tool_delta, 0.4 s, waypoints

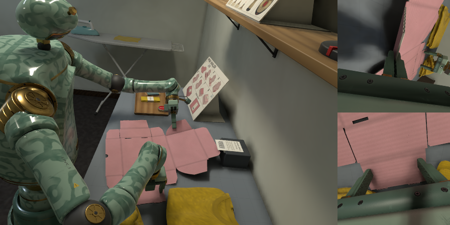R -8 678 601, -5 98 21, 97 0 23, 100. L 98 631 977, 14 71 -69, -5 -70 -72, 2. Base. Camera 695, 6 49 87, 99 -11 0

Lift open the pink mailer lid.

R497500512500500499501 L476526475498526536498 B500500500
